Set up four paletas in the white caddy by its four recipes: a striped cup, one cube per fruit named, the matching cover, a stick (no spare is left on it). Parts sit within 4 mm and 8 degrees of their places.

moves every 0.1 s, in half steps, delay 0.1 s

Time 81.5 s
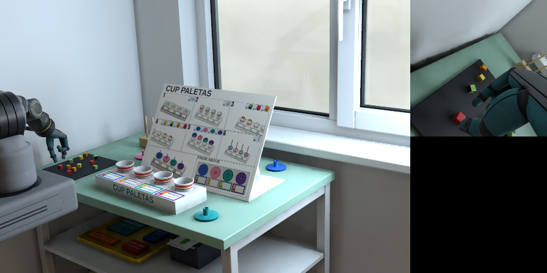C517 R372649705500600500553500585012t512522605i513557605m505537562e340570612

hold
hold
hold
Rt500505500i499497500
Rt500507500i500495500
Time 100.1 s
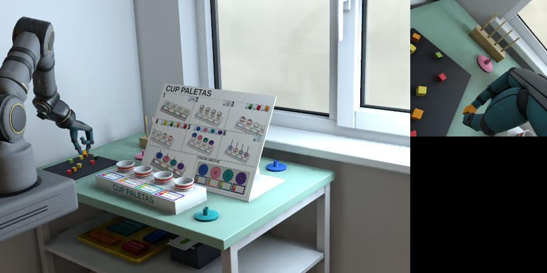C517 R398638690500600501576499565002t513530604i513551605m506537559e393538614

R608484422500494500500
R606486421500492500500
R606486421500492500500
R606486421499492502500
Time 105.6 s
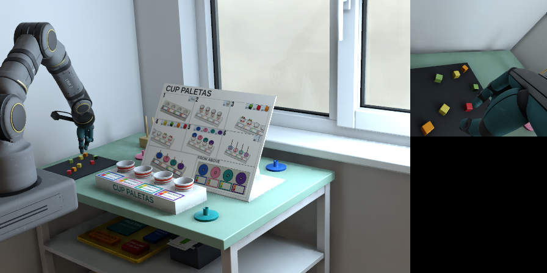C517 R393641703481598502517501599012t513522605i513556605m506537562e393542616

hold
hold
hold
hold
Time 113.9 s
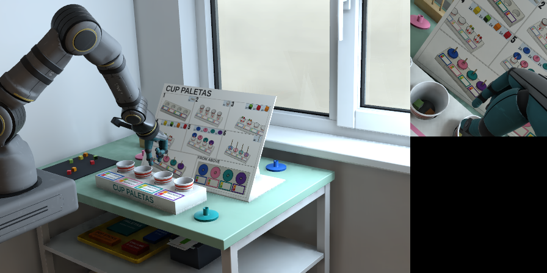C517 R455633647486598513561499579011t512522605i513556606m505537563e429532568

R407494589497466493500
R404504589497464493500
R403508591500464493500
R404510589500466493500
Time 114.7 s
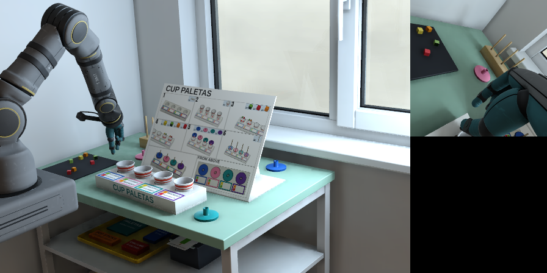C517 R422634679491599505522497597012t512522605i513556606m505537563e417532594

R404510589498466492500
R404510589498466492500
R404508589500466493500
R404510589500466493500
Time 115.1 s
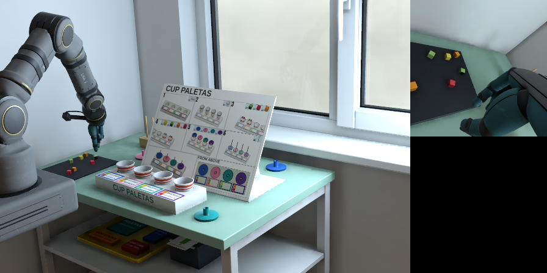C517 R405636695494600502501498600012t512522605i513556606m505537563e405536608

R405512588500466493500
R406514586500468493500
R412518580500470493500
R427524566500474496500e450578540
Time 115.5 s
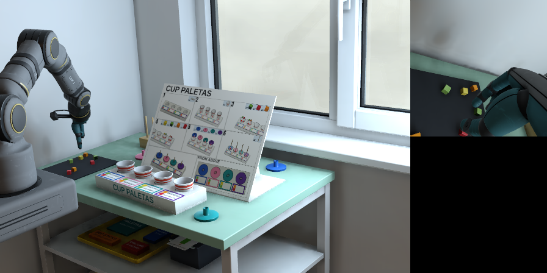C517 R388638710498600500481499598012t512522605i513556606m505537563e393546619

R447526550500478496500
R471520529
hold
hold
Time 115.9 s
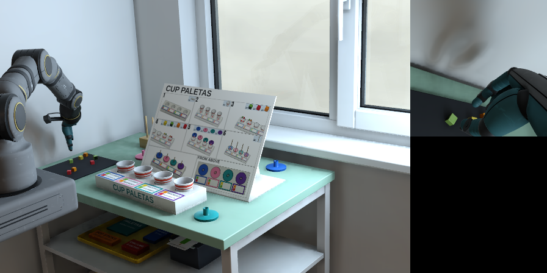C517 R378643718501600500469501595012t512522605i513556606m505537563e385559625

hold
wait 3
R502498497
hold
hold
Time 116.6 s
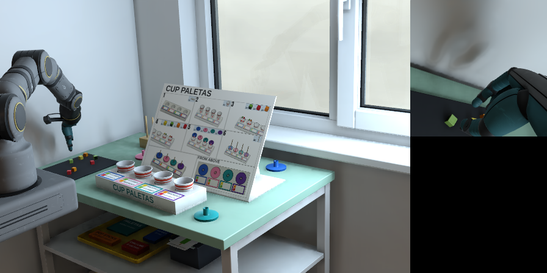C517 R378643719501600500469500595012t512522605i513556606m505537563e385560625

R503498499
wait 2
R501524498500498500500
R501548498
R501562498
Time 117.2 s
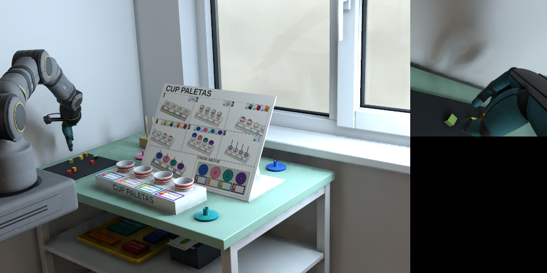C517 R379643718501600500469500595012t512522605i513556606m505537563e386560625

R501554498
R501534498
hold
hold
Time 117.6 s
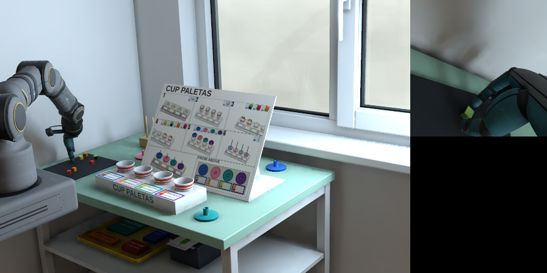C517 R379653718501600500468500595012t512522605i513556606m505537563e386567626

hold
Rt501504500i500496500
Rt500506500i500494500
Rt500506500i500494500
Rt500503499i500496499
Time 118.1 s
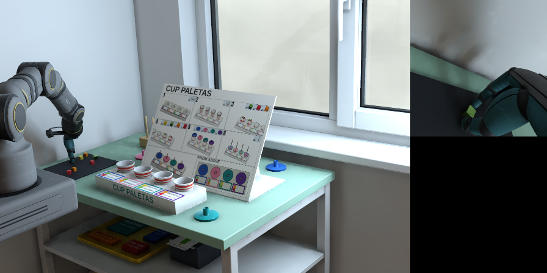C517 R379654718501600500468500595007t513525605i513553606m505537563e387568626

Rt500504499i500495499m500500498
Rt500504499m500500497
hold
Rm500500498
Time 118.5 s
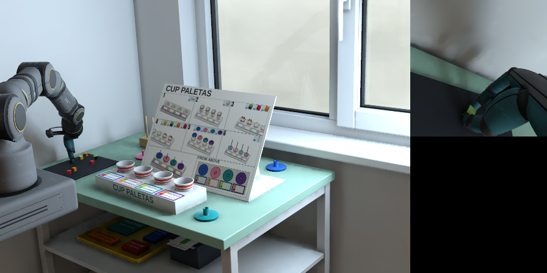C517 R379654718501600500468500595003t513528604i513550606m505537561e387568626

Rm500500498
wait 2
R512470491499504502500
R526444481499512502500t501503499
R554434460502520501500
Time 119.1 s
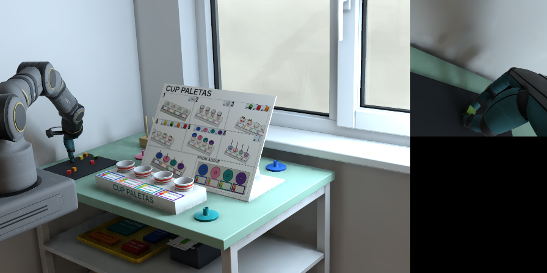C517 R379653718500600500469500595002t512528604i513550606m505537558e387566626

R579446438500528500500i500498499
R598462423500532500500t500503499i500497499
R606470417497534501500
R609476416497536501500
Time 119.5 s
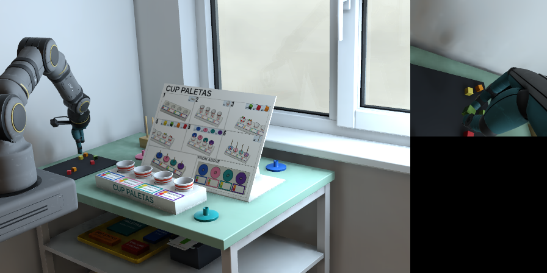C517 R391643709500600501483499599002t513528604i513550606m505537558e392550621

R609478416497536501500
R609482416500536500500
R607482415500534500500
R607484413500534500500
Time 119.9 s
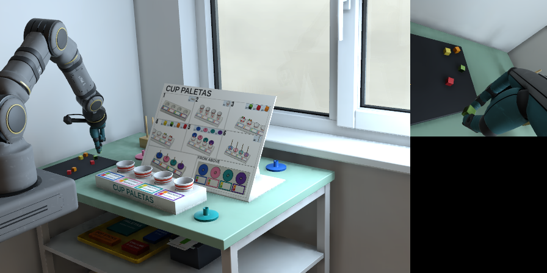C517 R410639695500600500505500600002t513528604i513550606m505537558e401539612

R605484411497534501500
R602488408497536501500
R599490406498536499500
R597492402500534500500
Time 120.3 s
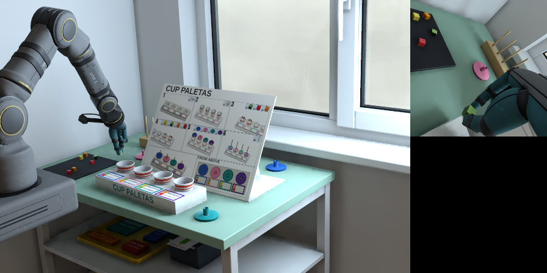C517 R429636679499600500526500596002t513528604i513550606m505537558e409532602

R593494400500534500500
R590498398499534502500
R588500397497534501500
R587500398498534499500e528490442
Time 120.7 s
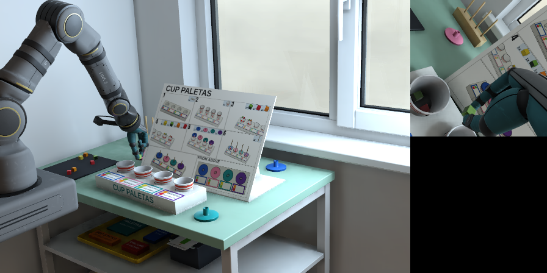C517 R445635662499600500546500589002t513528604i513550606m505537558e416528591

R582500402500532500500
R571500414500528500500
R556500434500522500500
R534500460498514499500
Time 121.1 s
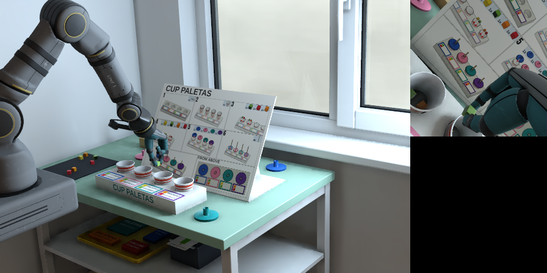C517 R460635645499600500563500578002t513528604i513550606m505537558e421527580

R516500482
hold
hold
hold
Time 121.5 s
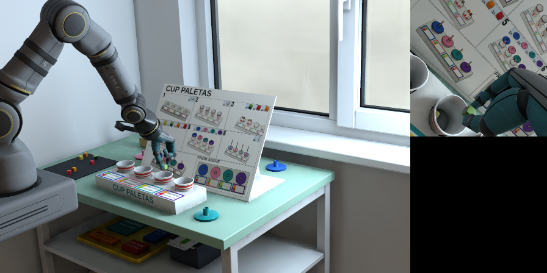C517 R464635639500600500568500574002t513528604i513550606m505537558e421527578

hold
hold
R499500502
hold
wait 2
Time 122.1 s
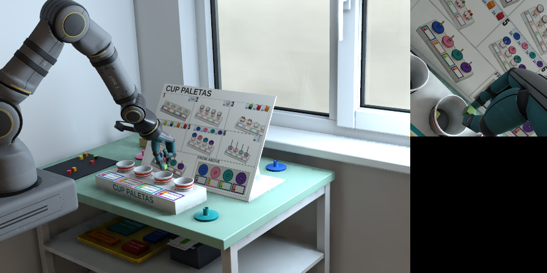C517 R464635640500600500568500574002t513528604i513550606m505537558e421527579

R501514498
R500526496
R500532496
R501526498
R500518500
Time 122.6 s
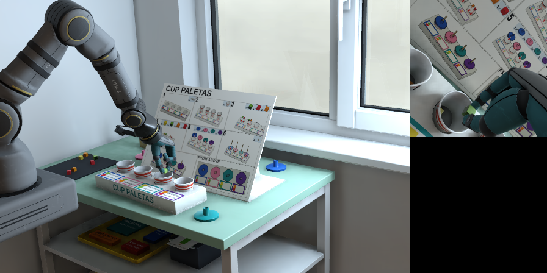C517 R464638639500600500568500574002t513528604i513550606m505537558e424529578

hold
R500502500
hold
hold
Rt500502500i500498500
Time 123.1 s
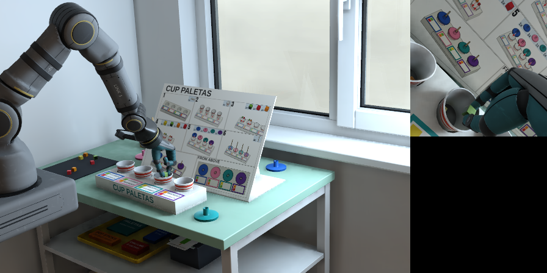C517 R464641639500600500568500574002t513528604i513550606m505537558e426531578

Rt500499500i500499500
Ri500501500
Rt500498500i500502500
Rt500498500i500503500
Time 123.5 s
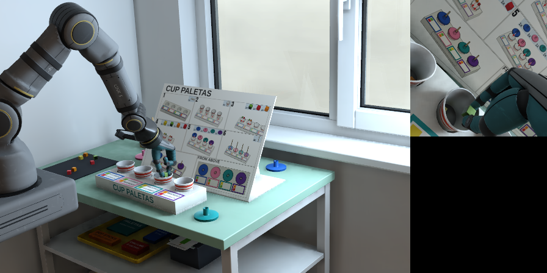C517 R464641639500600500568500574004t513527604i513550606m505537558e426531578

Rt500497500i499503500
Rt500499500i499503500m500500502
Rt500499500
hold
Rm500500502
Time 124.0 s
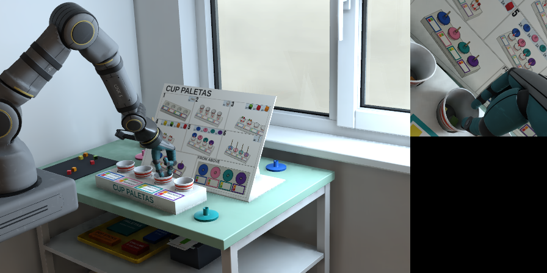C517 R464641639500600500568500574008t512525604i513554606m505537560e426531578

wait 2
R495474504500490500500t500498500i500502499m500500501
R486448512502478501500
R466440526502466501500t500498500i500502500
R447454538500458500500
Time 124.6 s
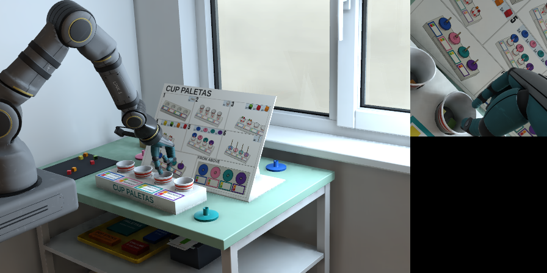C517 R464639640500600500565500576010t512524604i513555605m505537562e424528577

R433474549500454500500
R428488553499452502500
R427498554499452502500
R426502556500452500500
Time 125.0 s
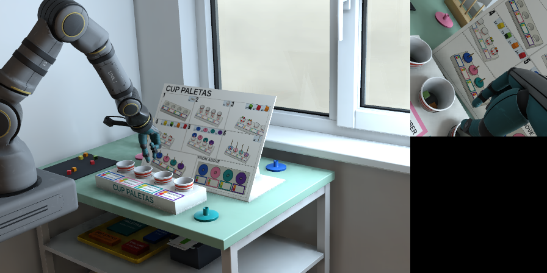C517 R453631648500600500541500591012t512522604i513556606m505537562e421526576

R426506556502452501500
R426506556502454501500
R426508556502454501500
R426508556500452500500
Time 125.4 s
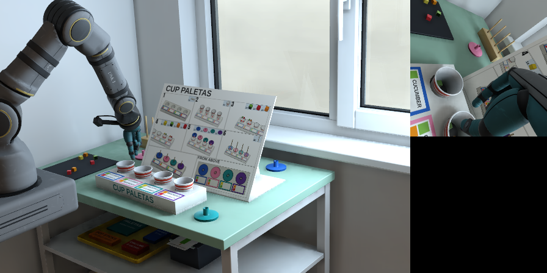C517 R439632657500600500513500599012t512522604i513556606m505537562e424529579

R425508555500452500500
R426508553502452501500
R427508554502454501500
R427508554502454501500
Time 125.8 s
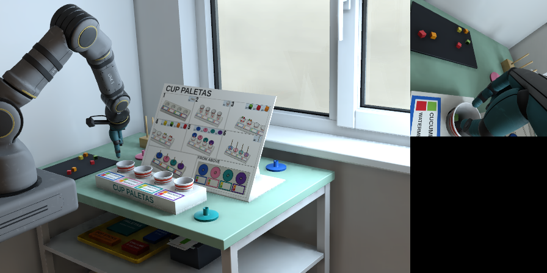C517 R427633666500600500487500599012t512522604i513556606m505537562e425533585

R426508556500454500500e491530553
R426508553500452500500
R425508555500452500500
R427506554502454501500
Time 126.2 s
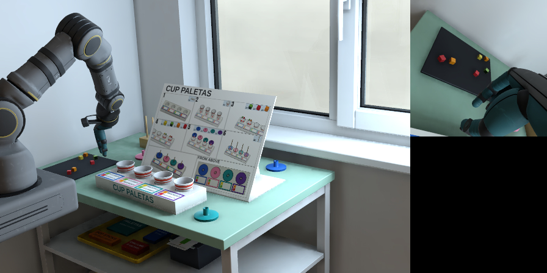C517 R414635676500600500459500591012t512522604i513556606m505537562e424539594

R427508554502454501500
R427508554502454501500
R426512553500452500500
R428516553500454500500
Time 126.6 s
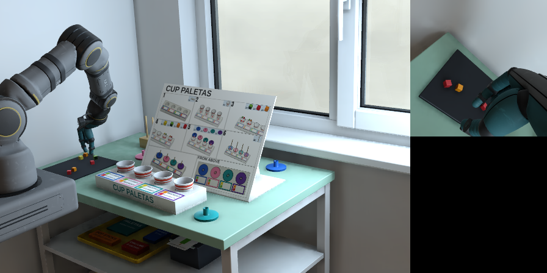C517 R399637687500600500432500573012t512522604i513556606m505537562e422547604

R436522548500456500500
R447528538502462501500
R468522523502476501500
hold
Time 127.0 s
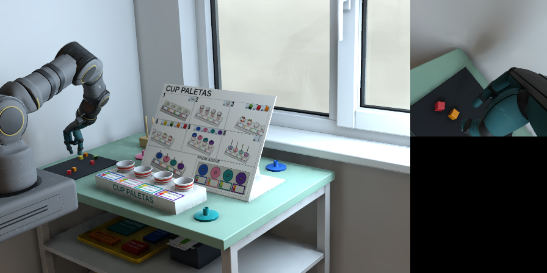C517 R387640696500600499414500552012t512522604i513556606m505537562e415559615

R499500502
hold
R500498500500500500500
hold
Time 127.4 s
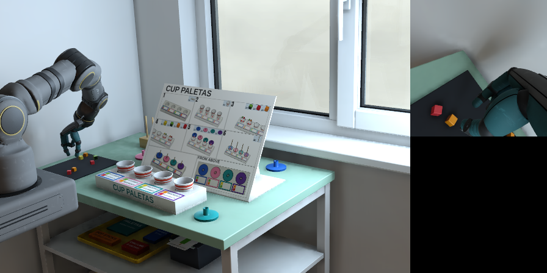C517 R385642697499600500412499548012t512522604i513556606m505537562e414561617

hold
R499526497
R498550499501502498500
R498564499
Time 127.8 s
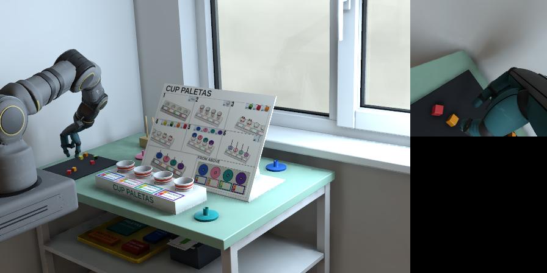C517 R385644697499600500412500548012t512522604i513556606m505537562e414562617

R498558499
R501538498
hold
hold
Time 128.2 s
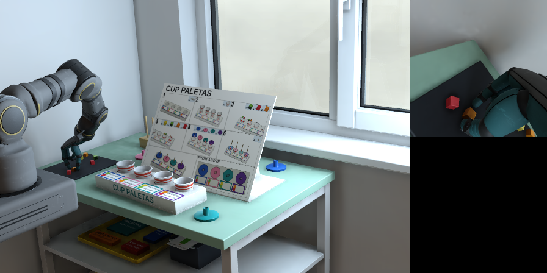C517 R385654697500600500412500548012t512522604i513556606m505537562e413568619

R501498498
hold
Rt500503500i500496500
Rt500505500i500494500
Rt501505500i501494500
Rt500505500
